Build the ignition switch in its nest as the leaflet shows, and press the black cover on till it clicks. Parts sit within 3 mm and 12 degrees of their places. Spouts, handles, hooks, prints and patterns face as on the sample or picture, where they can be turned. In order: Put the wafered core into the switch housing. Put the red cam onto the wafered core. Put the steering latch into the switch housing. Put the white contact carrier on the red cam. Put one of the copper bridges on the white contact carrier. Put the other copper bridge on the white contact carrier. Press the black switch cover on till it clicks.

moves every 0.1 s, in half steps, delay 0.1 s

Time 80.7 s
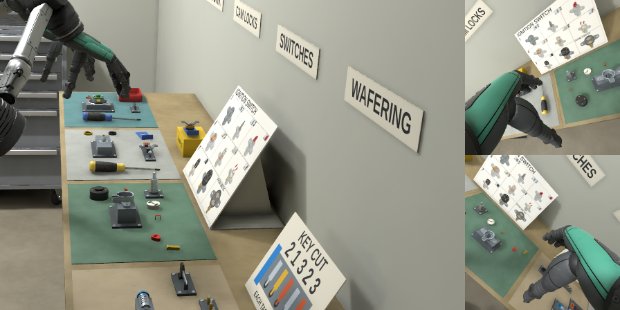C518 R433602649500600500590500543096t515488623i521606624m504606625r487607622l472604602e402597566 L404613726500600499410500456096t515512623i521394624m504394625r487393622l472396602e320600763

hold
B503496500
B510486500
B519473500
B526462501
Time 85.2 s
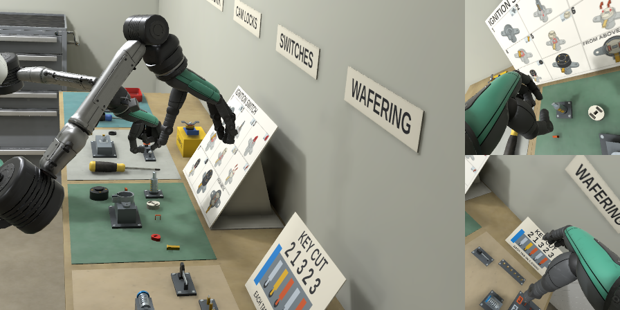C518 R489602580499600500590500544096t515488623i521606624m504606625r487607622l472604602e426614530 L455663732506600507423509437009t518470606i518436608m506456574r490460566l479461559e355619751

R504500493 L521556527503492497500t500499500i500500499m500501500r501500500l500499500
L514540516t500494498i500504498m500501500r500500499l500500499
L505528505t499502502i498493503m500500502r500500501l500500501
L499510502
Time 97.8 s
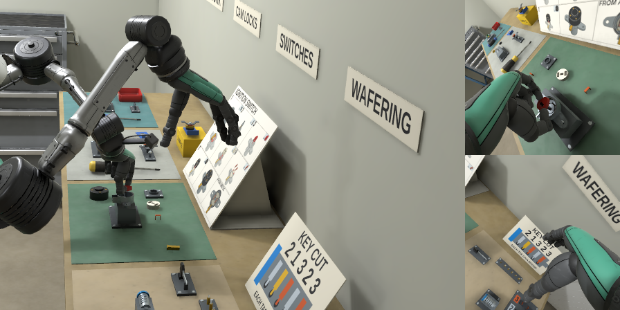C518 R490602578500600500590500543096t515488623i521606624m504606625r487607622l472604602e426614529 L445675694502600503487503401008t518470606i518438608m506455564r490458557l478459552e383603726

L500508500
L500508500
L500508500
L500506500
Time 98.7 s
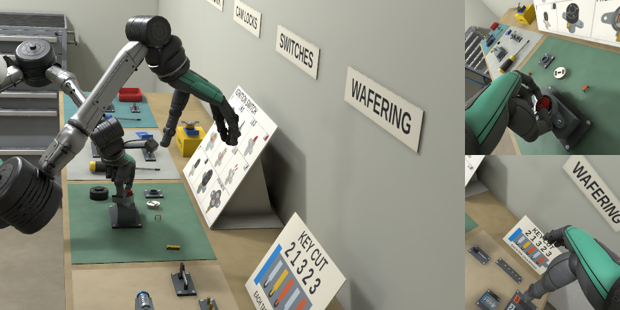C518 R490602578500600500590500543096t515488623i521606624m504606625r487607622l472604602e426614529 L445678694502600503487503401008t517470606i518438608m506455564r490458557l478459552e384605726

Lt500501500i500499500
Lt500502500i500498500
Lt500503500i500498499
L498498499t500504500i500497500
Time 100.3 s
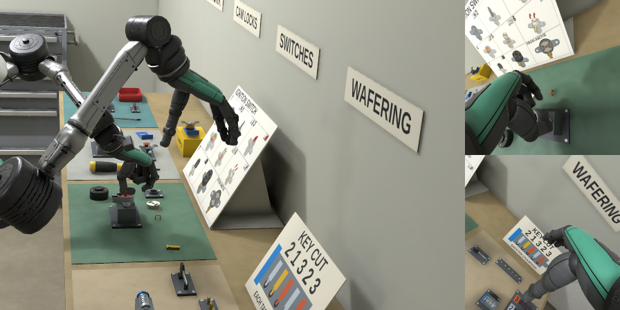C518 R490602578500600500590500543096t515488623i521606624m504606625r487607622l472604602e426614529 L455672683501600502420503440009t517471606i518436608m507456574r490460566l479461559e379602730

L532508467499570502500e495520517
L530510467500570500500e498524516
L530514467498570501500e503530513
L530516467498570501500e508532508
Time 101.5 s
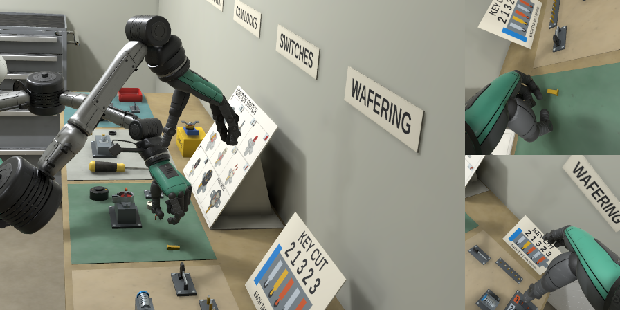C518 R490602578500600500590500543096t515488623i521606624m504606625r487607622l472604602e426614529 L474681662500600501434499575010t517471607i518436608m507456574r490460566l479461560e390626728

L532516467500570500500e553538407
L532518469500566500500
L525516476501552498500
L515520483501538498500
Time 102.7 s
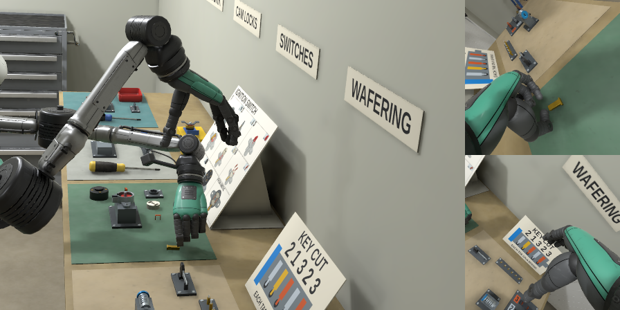C518 R490602578500600500590500543096t515488623i521606624m504606625r487607622l472604602e426614529 L482689653500600500496500600010t517471607i518436608m507456574r490460566l479461560e404637695

hold
hold
L499498502
hold
hold
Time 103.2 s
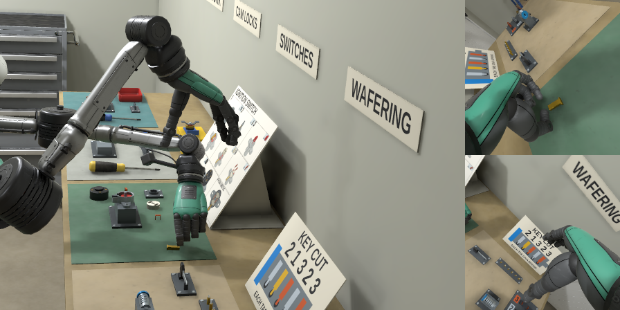C518 R490602578500600500590500543096t515488623i521606624m504606625r487607622l472604602e426614529 L482689653500600500495500600010t517471607i518436608m507456574r490460566l479461560e404637695

hold
L498508501
L495518503
L495526503
L497524503t500497500i500503500
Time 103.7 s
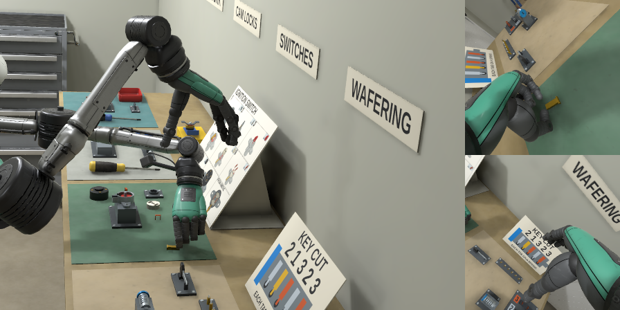C518 R490602578500600500590500543096t515488623i521606624m504606625r487607622l472604602e426614529 L482691653500600500496500600010t517471607i518436608m507456574r490460566l479461560e404638696

L498518501499498502500t500495500i500505500
L498510501i500505500
L500506500500500500500i500505500
Lt500498499i500505500
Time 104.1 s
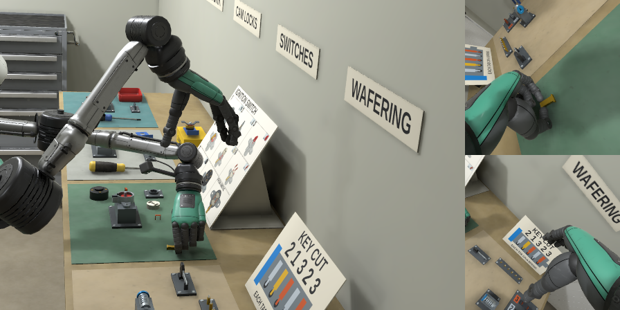C518 R490602578500600500590500543096t515488623i521606624m504606625r487607622l472604602e426614529 L481694653499600500495500600003t517466607i518440608m507456574r490460566l479461560e404640697

L500502500i500505500
Lt500501500i500501500
Lt500500499i500501499r500500499l500500499
Lt501497498i501502498m500500497r500500497l501500497
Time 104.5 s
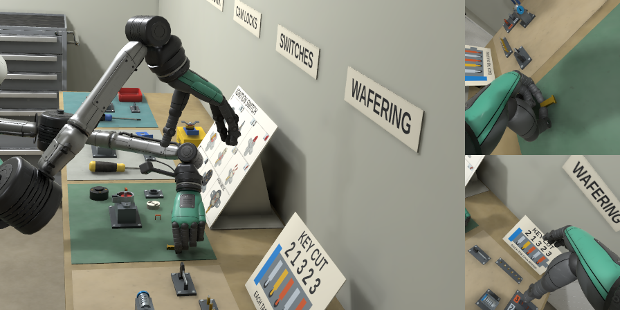C518 R490602578500600500590500543096t515488623i521606624m504606625r487607622l472604602e426614529 L481694653499600500495500600001t517466607i519444608m507456574r490460566l479461560e404640697

Lt501497498
L499500502t501496498i501503499m500500497r500500497
L499494502t500497499m500500497r500500497l500500497
L498486501m500500497
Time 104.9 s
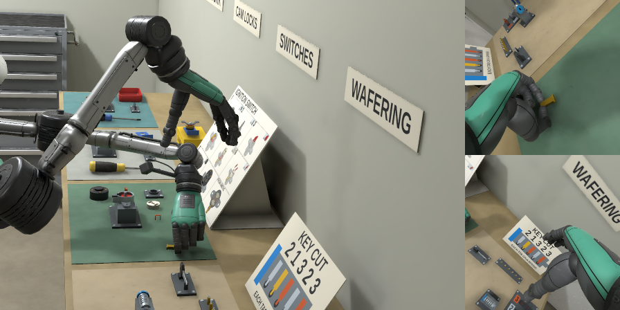C518 R490602578500600500590500543096t515488623i521606624m504606625r487607622l472604602e426614529 L481694654499600500495500600000t518465605i519444607m507456571r490460563l479461557e404640697

L498478501500494500500i500504499m500500497r500500497
L493476504500486500500m500500497r500499497l500499498
L484474512500470500500e477482583
L476476520501454498500t500496499m500500497e462474606
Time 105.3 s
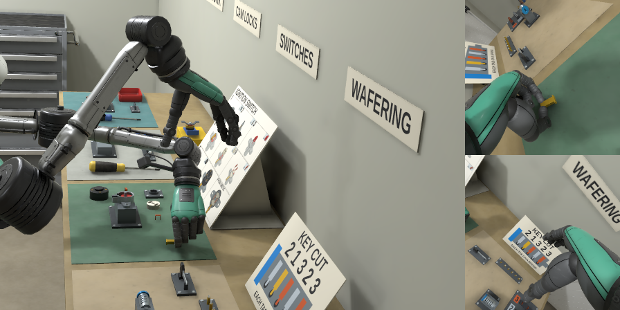C518 R490602578500600500590500543096t515488623i521606624m504606625r487607622l472604602e426614529 L481691654499600500490500600000t518465606i519444608m507456567r490460560l479461554e403639701

L468478526501440498500m500499498r499499499l500499499e452466609
L464476525501434498500e448456595
L460478524498432499500e449448579
L462476523498430499500
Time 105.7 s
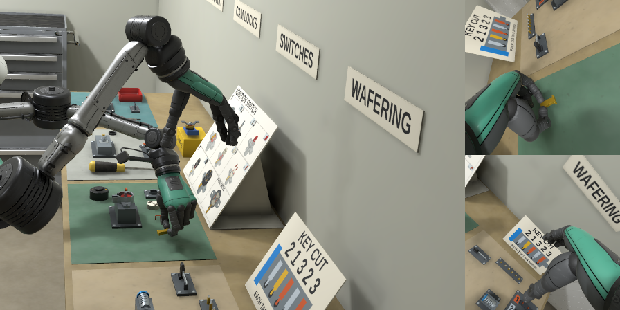C518 R490602578500600500590500543096t515488623i521606624m504606625r487607622l472604602e426615529 L475686660501600502448499585000t517465606i519444608m507455564r490459558l478459552e394632722

L464478525500430500500
L464480525500430500500
L466480526501430498500
L466480526501430498500
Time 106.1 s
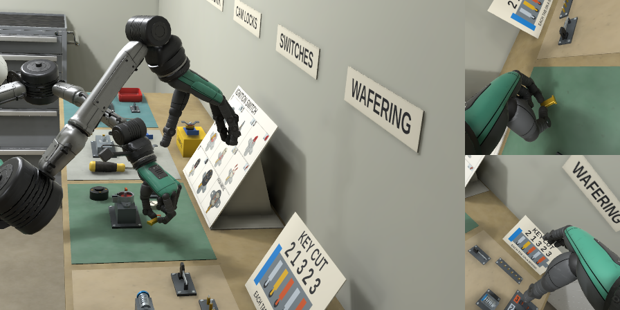C518 R490602578500600500590500543096t515488623i521606624m504606625r487607622l472604602e426615529 L468681665501600502414500551000t517465606i519444608m507455564r490458558l478459552e385618732

L465478528501430498500e477448500
L465480528501430498500e485458494
L467480528501428498500e491460487
L468484526501428498500
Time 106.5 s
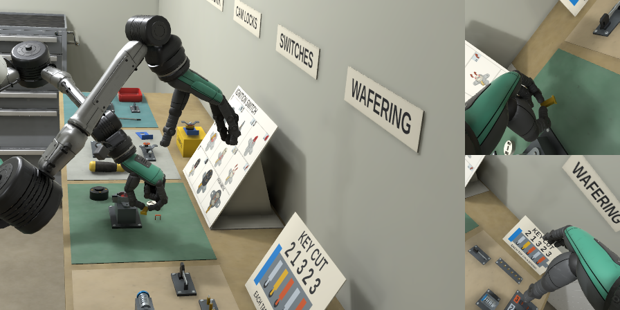C518 R490602578500600500590500543096t515488623i521606624m504606625r487607622l472604602e426614529 L461677671502600503400502504000t517465606i519444608m507455564r490458558l478459552e379607733

L470480527501430496500
L466486526501430496500
L465486528501430498500
L465488528501430498500e511480474
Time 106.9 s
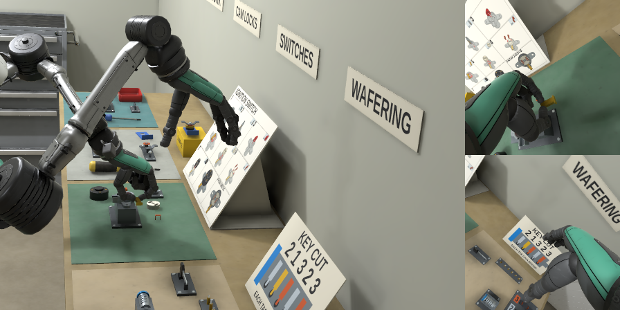C518 R490602578500600500590500543096t515488623i521606624m504606625r487607622l472604602e426615529 L454673677504600504411505455000t517465606i519444608m507455564r490458558l478459552e379602730

L468490526501428498500e514480471
L466492526499428498500
L466494526499430498500
L466496526499430498500
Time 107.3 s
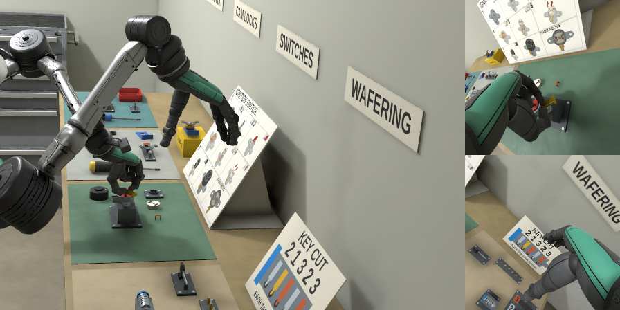C518 R490602578500600500590500543096t515488623i521606624m504606625r487607622l472604602e426614529 L447671683504600505443506418000t517465606i519444608m507455564r490458558l478459552e381599726

L466500526499430498500e516502482
L466504526499430498500e511490476
L466508524499430498500t501497499i501505497r500499499e508480471
L468512524499434496500e504474470
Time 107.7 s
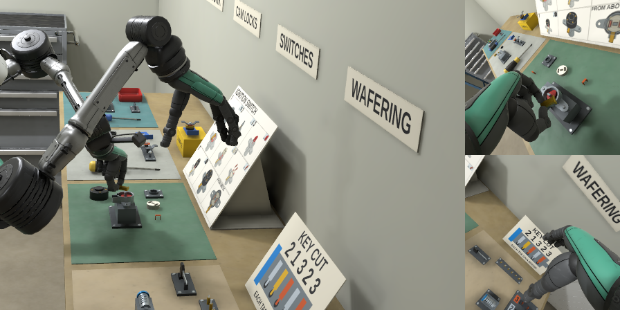C518 R490602578500600500590500543096t515488623i521606624m504606625r487607622l472604602e426615529 L441672688505600506482507402000t517465606i519444608m507455564r490458558l478459552e383598722

L474516520499448496500e504484478
L482518514499462498500
L490516507500480500500
L497512503499492502500
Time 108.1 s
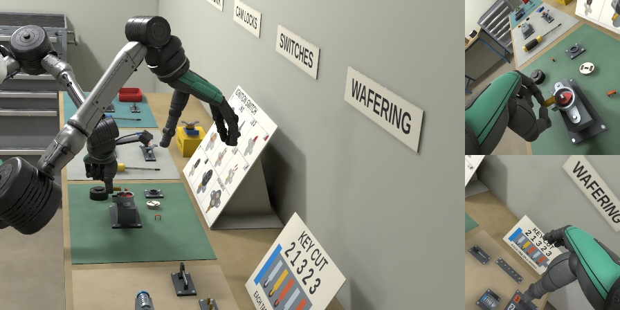C518 R490602578500600500590500543096t515488623i521606624m504606625r487607622l472604602e426615529 L436675692505600507523506403001t518465606i519444608m507455564r490458557l478459552e384595719

hold
hold
L500500500
hold
hold
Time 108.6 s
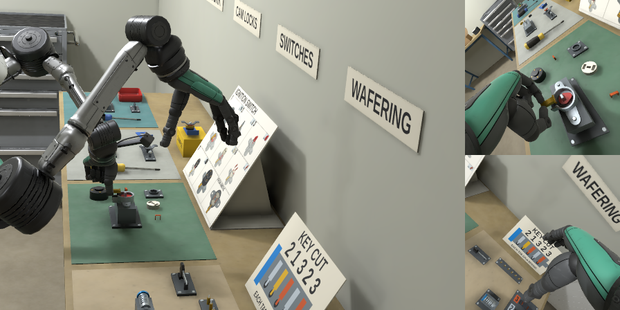C518 R490602578500600500590500543096t515488623i521606624m504606625r487607622l472604602e426614529 L436676692504600507524506403001t518465606i519444608m507455564r490458557l478459552e385596719

hold
L499500498
hold
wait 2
L500506500501500498500
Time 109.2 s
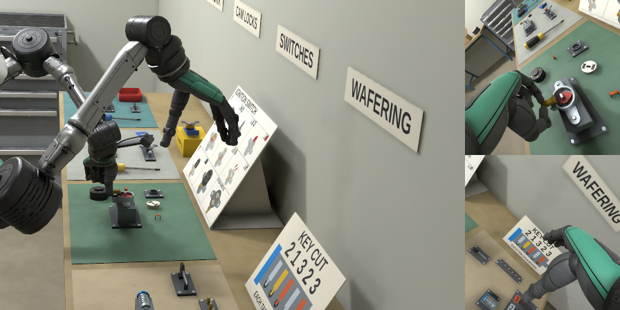C518 R490602578500600500590500543096t515488623i521606624m504606625r487607622l472604602e426614529 L436677692504600507524506403001t518465606i519444608m507455564r490458557l478459552e385597718

L499510502501500496500
L498514501
L499514502
L500512500
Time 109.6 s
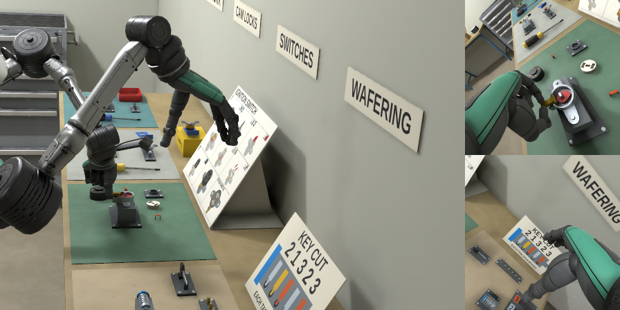C518 R490602578500600500590500543096t515488623i521606624m504606625r487607622l472604602e426614529 L436679692506600507524506403001t518465606i519444608m507455564r490458557l478459552e385597719

L500510500
hold
hold
hold
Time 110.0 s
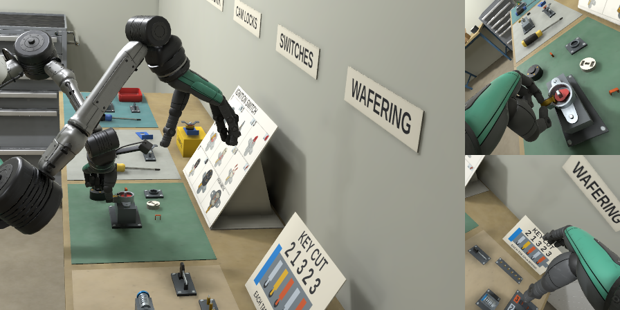C518 R490602578500600500590500543096t515488623i521606624m504606625r487607622l472604602e426614529 L435681692506600508524506403001t518465606i519444608m507455564r490458557l478459552e386598719

Lt500498499i500503498
L500498500t500499500i500501500
Lt500501500i500499500
Lt500501500
L500498500t500502500i500498500
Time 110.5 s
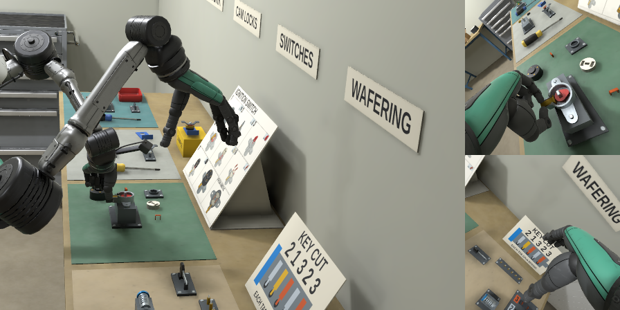C518 R490602578500600500590500543096t515488623i521606624m504606625r487607622l472604602e426614529 L436681692506600507524506403002t518466607i519444608m507455564r490458557l478459552e386598719

L500496500t500503500i500497500
L500490500t500505500i499494500m500500502r500501501l500500501
L500482500t500502500i499496500m500501505r500500502l500500503
L500476500t500506501i499492500m500501507r500502506l500501503
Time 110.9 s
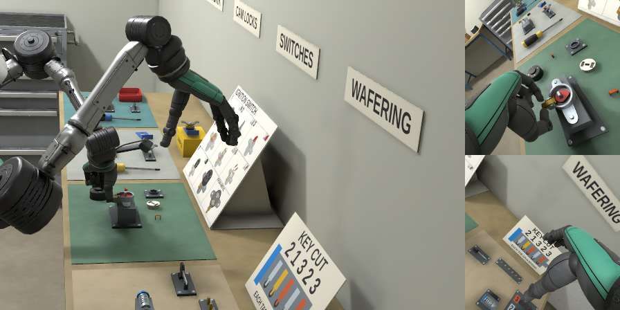C518 R490602578500600500590500543096t515488623i521606624m504606625r487607622l472604602e426614529 L436679692506600507524506403008t518470607i518439608m507455565r490458558l478459553e385598719

L505472505500502500500t499510500i499489500l500500503
L520472518499504502500t498512501i499487499m500500505r500500504l500500502
L538478534497504503500t499508500r500500502
L558490552495506505500t499503499r500500502l500500502e500508508
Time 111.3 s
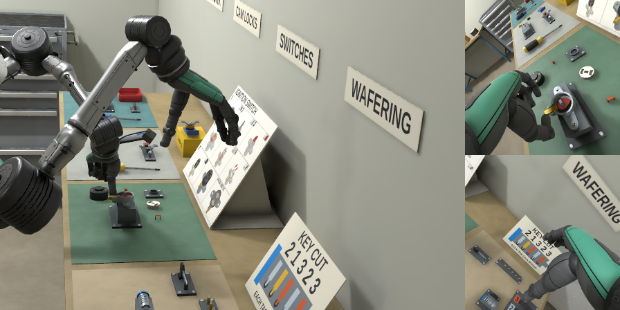C518 R490602578500600500590500543096t515488623i521606624m504606625r487607622l472604602e426614529 L438674694505600507522506403025t516481607i517426608m507456573r490459563l478459556e384596719

L573504564495508505500t500500499r500500502e509518505
L580526570495508505500r500500502l501500501e518532503
L577548565495508505500
L562558553495508503500l501501501e528564510
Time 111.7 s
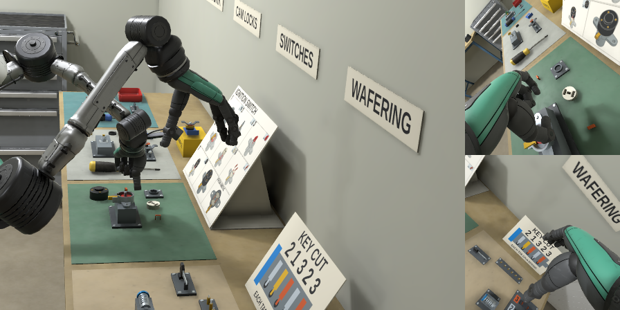C518 R490602578500600500590500543096t515488623i521606624m504606625r487607622l472604602e426615529 L453677707501600502518502402027t516482607i517424607m507456574r490459566l478459558e386600721

L543556539
L521542522498502499500
L507526506l500501501
L502510499
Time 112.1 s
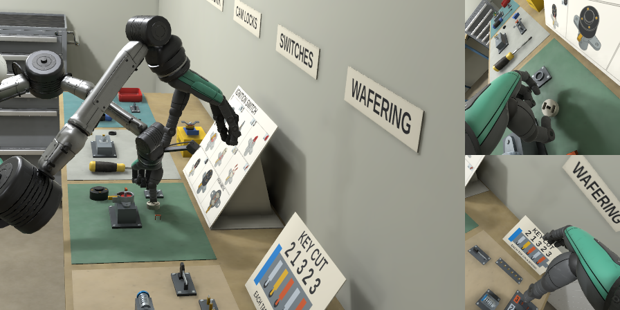C518 R490602579500600500590500543096t515488623i521606624m504606625r487607622l472604602e426614529 L461687714499600500515500401027t516482607i517424607m507456574r490460566l478460559e390611722

L501504498
hold
hold
L498506499501500498500
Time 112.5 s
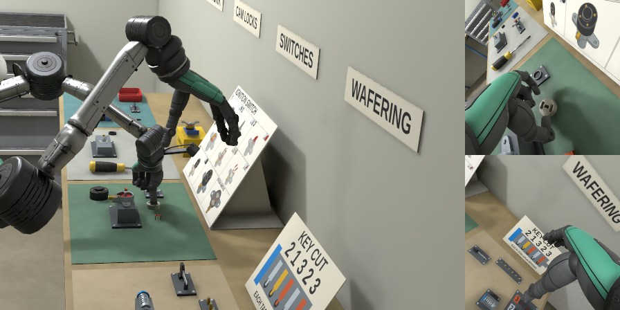C518 R490602578500600500590500543096t515488623i521606624m504606625r487607622l472604602e425614529 L461688714500600500515500401027t516482607i517424607m507456574r490460566l478461560e390612722

L498516499
L498522499
L499520502t501497500i500502500e500516506
L499516502t501495500i500505501e500516506
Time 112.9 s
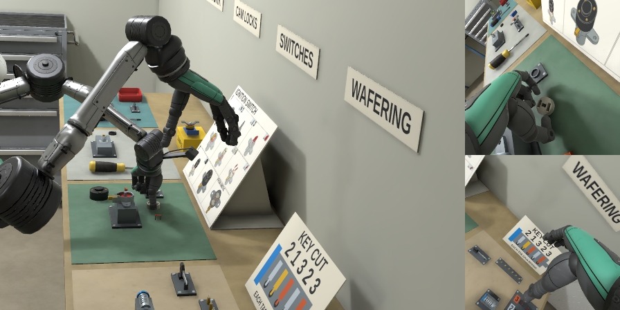C518 R490602578500600500590500543096t515488623i521606624m504606625r487607622l472604602e425614529 L461691714501600500515500401027t516482606i517424607m507456574r490460566l478461560e391613722

L500510500i500505500e501510502
Lt500497500i500505500e500502500
Li501505500
Lt500499500i501505500
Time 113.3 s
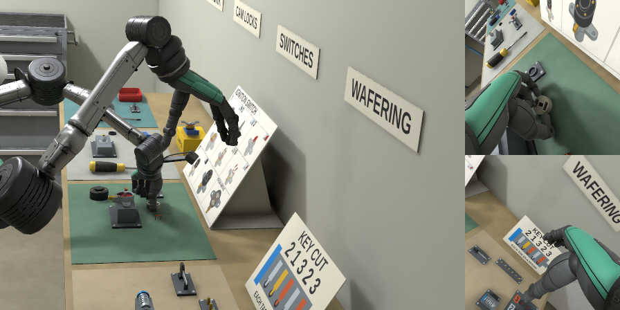C518 R490602578500600500590500543096t515488623i521606624m504606625r487607622l472604602e426615529 L461693714501600500515500401020t517478607i517429608m507456574r490460566l478461560e391615722

Lt500503500i500501500
Lt500500499i500501499m500500499r500500498l501500499
Lt500498499i500502499m500500497r500500497l501499497
Lt500495499i501504499
Li501504499m500500497r500500497l501500497
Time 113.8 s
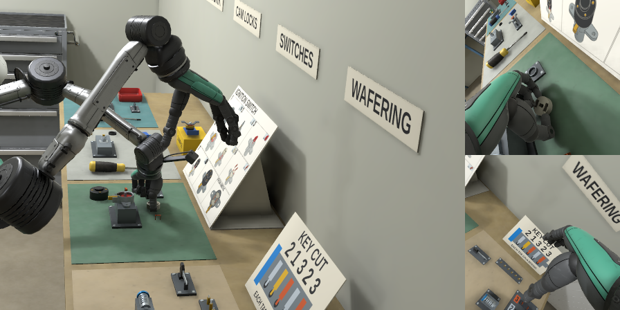C518 R490602578500600500590500543096t515488623i521606624m504606625r487607622l472604602e426614529 L461693714501600500515500401019t517478606i517432607m507456573r490460565l479461558e391615723

L498492499i501505499m500500497r500500497l500500498
L498480499m500500497l500500498
L500460500m500500497r500500497l500500498
L500444500m500500497l500499498
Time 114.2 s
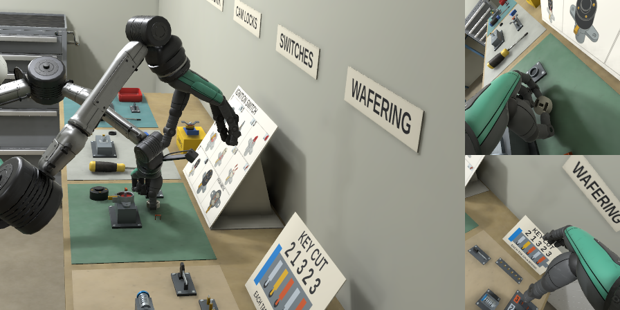C518 R490602578500600500590500543096t515488623i521606624m504606625r487607622l472604602e426614529 L461691714501600500515500401017t517477607i518432608m507456569r490460561l479460555e391614723

L497434497500502500500
L495432495500506500500m500499498r500499498l500499499
L489438488500512500500e477462506
L483450479502520501500
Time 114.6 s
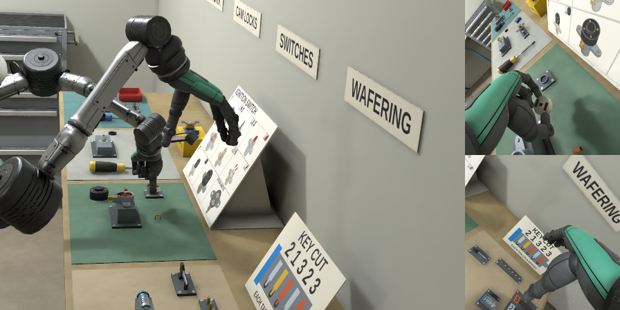C518 R490602578500600500590500543096t515488623i521606624m504606625r487607622l472604602e426614529 L460679714501600500513500401017t517476607i517432608m507456566r490460559l478459553e388609724

L475462470502530501500m500500499r500499499l500499499
L472470465502534501500
L471480465500536500500
L471488463500538500500
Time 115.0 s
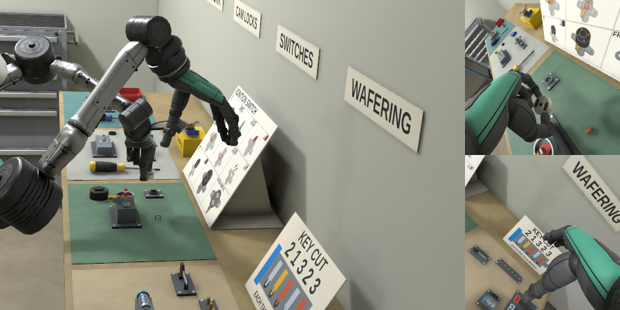C518 R490602578500600500590500543096t515488623i521606624m504606625r487607622l472604602e426614529 L456670708501600501494501400018t517476607i517432608m507455565r490458557l478458552e383602726

L471496463502538501500e473480513
L471502463501536502500
L472508465501536502500
L474514468499534502500
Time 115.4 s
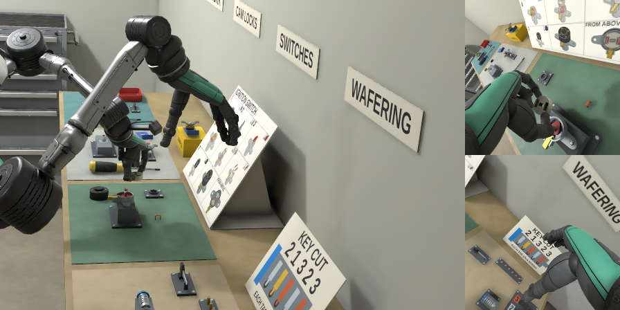C518 R490602578500600500590500543096t515488623i521606624m504606625r487607622l472604602e426615529 L450669700501600502468502405018t517476607i517432608m507455564r490458557l478458552e377599729

L479518473500528500500
L485518481500520500500
L493516490
L497512497
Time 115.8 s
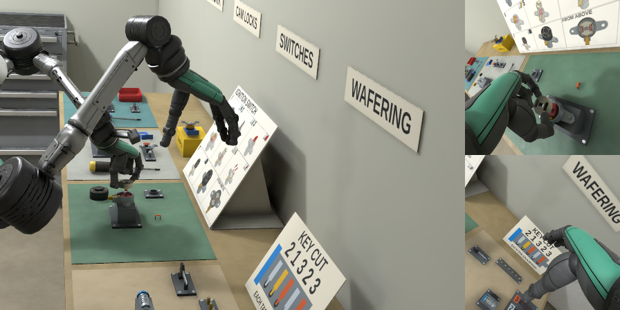C518 R490602578500600500590500543096t515488623i521606624m504606625r487607622l472604602e426615529 L446672695501600502449503414018t517476607i517432608m507455564r490458557l478458552e375599732

L500508500500500500500
hold
hold
hold
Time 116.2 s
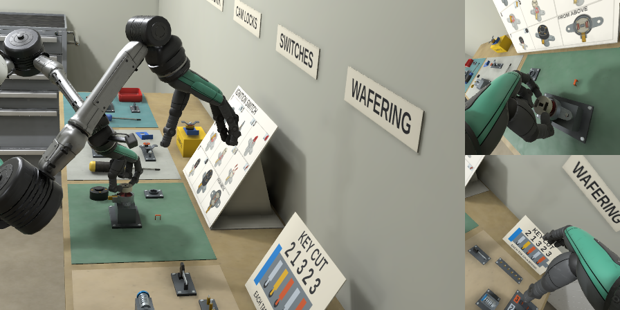C518 R490602578500600500590500543096t515488623i521606624m504606625r487607622l472604602e426615529 L445674694501600502448503415018t517476607i517432608m507455564r490458557l478458552e376600732

L500502500
L500506500499498502500
L500508500
L500508500
L500510500
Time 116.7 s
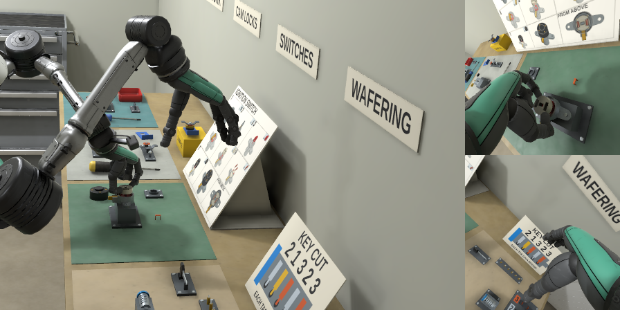C518 R490602578500600500590500543096t515488623i521606624m504606625r487607622l472604602e426615529 L445675694500600502449502414018t517476607i517432608m507455564r490458557l478458552e376600732

L500510500
L500508500
L500506500
hold
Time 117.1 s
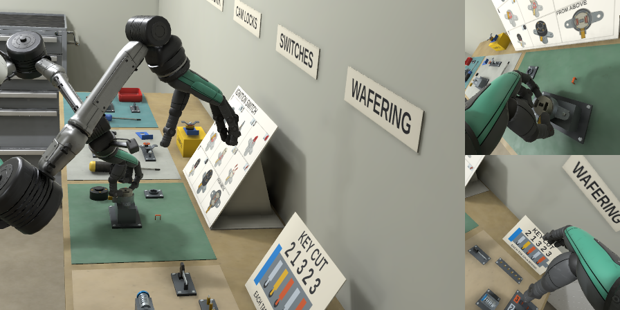C518 R490602578500600500590500543096t515488623i521606624m504606625r487607622l472604602e426615529 L445677694500600502449502414018t517476607i517432608m507455564r490458557l478458552e377601732

L498502499
hold
hold
L500500500i500504498
L500498500t500499500i500501500
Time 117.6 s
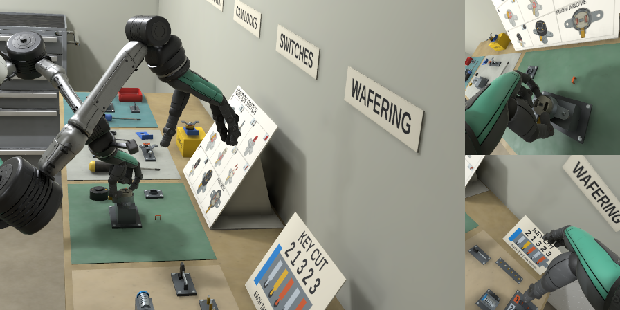C518 R490602578500600500590500543096t515488623i521606624m504606625r487607622l472604602e426615529 L445678694500600502449502414017t517476607i517432608m507455564r490458557l478458552e377601732

Lt500501500i500499500
Lt500502500i500499500
L500498500t500503500i500498500
L500496500i500498500
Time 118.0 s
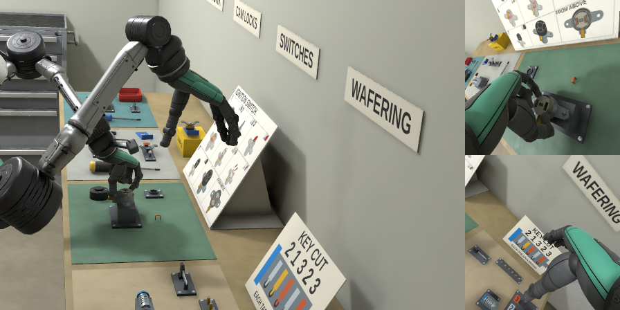C518 R490602578500600500590500543096t515488623i521606624m504606625r487607622l472604602e426615529 L445677694500600502449502414019t517477607i517431608m507455564r490458557l478458552e377601732

L500492500t499505500i499494500m500500502r500500501l500501501
L500486500t500497499i500504499m499501510r500502509l501503508e494488498
L499482502t500494499
L498480508502496501500t501496500
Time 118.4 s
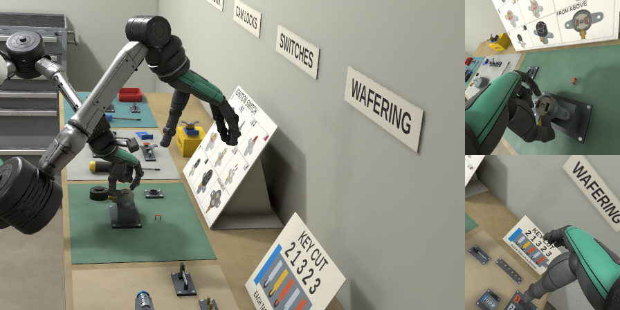C518 R490602578500600500590500543096t515488623i521606624m504606625r487607622l472604602e426614529 L445676694500600502449502414024t516481607i517427608m506456567r490459560l478460554e376601731

L495484526500484500500t500496500i500503500m500500502
L493490548500472500500t500498500
L489500574498456499500t500498500
L487510592498446499500t500501500e484510518
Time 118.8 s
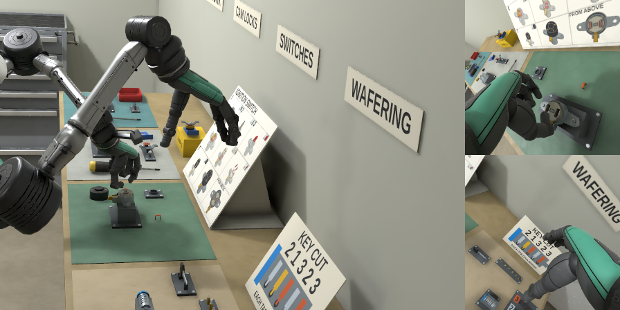C518 R490602578500600500590500543096t515488623i521606624m504606625r487607622l472604602e426614529 L445673699500600502458502409014t517474606i517433608m506457574r490460566l479461560e374600733

L486522602498440499500t500499499i500503499m500500499r500499499l500499499e486516521
L486532602498438499500t500499500i500501500m500499500r500499500e493522519
L486540600500438500500t500498500i500502500
L488544594500442500500i500499500m500500501
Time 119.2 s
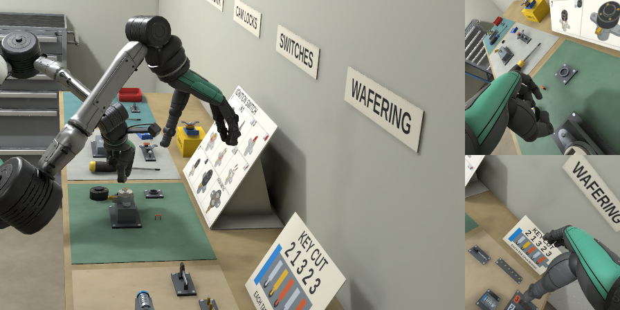C518 R490602578500600500590500543096t515488623i521606624m504606625r487607622l472604602e426614529 L442677719500600500498500400012t517473606i517435607m506457573r490460566l479461559e372603737

L489544576500454500500l500501501
L491540554500468500500
L496528528500484500500
L499518510
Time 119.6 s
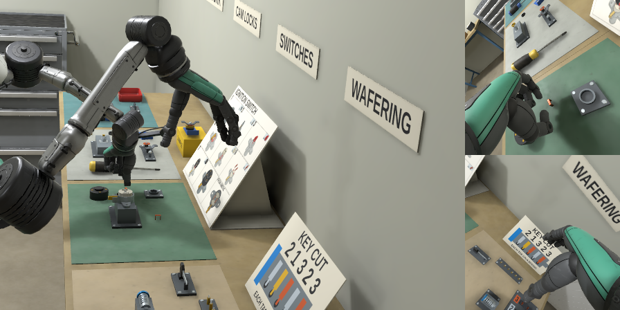C518 R490602578500600500590500543096t515488623i521606624m504606625r487607622l472604602e426614529 L440685735500600500529500404012t517472606i518434608m506457574r490459566l479461559e372610740

hold
hold
hold
hold
